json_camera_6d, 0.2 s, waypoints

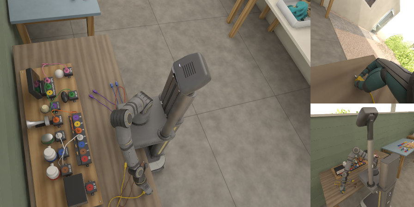R -54 503 1493, -18 46 87, 67 70 -24, 2, tips 13 29 104, 13 51 105, 5 37 53. Base. Camera 1556, 17 -46 -87
{"arm": {"position": [-0.054, 0.503, 1.493], "rotation": [0.719, -0.543, 0.433, 0.672, 0.702, -0.237], "gripper": 0.002, "thumb": [0.013, 0.029, 0.104], "index": [0.013, 0.051, 0.105], "middle": [0.005, 0.037, 0.053]}, "base": [0.000, 0.000, 0.000]}

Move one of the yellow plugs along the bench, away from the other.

{"arm": {"position": [-0.054, 0.503, 1.493], "rotation": [0.715, -0.548, 0.434, 0.676, 0.699, -0.231], "gripper": 0.000, "thumb": [0.014, 0.041, 0.100], "index": [0.015, 0.039, 0.101], "middle": [0.005, 0.037, 0.054]}, "base": [0.000, 0.001, 0.000]}
